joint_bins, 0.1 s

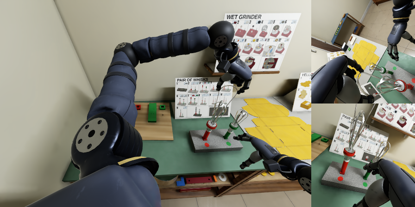R joints 61 21 -74 94 -117 44 -159, 522 111 189, -8 36 -93, 62 75 23, 96, tips 15 -12 123, 21 106 124, 4 106 125, -13 107 122, -28 104 102. L joints 111 66 -91 109 92 -67 -5, 536 274 405, 18 18 -97, -70 72 0, 40, tips 15 -10 125, 15 -84 126, 6 -45 63, -10 -43 56, -22 -42 51. Torso joints 740. Base. Head 61 42. Camera 90 75 679, 36 65 -67, 88 -48 0

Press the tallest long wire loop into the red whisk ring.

128 128 128 128 128 128 128 255 128 128 128 128 128 128 128 128 128 128 128 128 128 128 128 122 131 126 132 123 134 129 66 128 128 128 128 128 128 128 128 128 128 128 128 128 128 128 128 128 128 128 128 128
